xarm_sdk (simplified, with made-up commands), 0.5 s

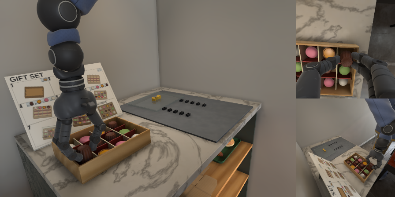R 409 -600 938, 0 0 -100, 83 56 0, 28, tips 0 -25 176, 15 25 178, -15 26 178. Base. Camera 308 -107 1225, -18 -94 -30, -98 21 -6
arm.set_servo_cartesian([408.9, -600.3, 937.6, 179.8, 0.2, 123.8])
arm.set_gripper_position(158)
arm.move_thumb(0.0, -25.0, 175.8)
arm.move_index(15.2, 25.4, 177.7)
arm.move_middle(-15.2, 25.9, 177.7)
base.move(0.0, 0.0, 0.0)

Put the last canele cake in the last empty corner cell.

arm.set_servo_cartesian([408.5, -599.5, 939.4, 179.8, 0.2, 123.8])
arm.set_gripper_position(178)
arm.move_thumb(0.0, -27.7, 175.9)
arm.move_index(15.2, 28.1, 177.7)
arm.move_middle(-15.2, 28.6, 177.8)
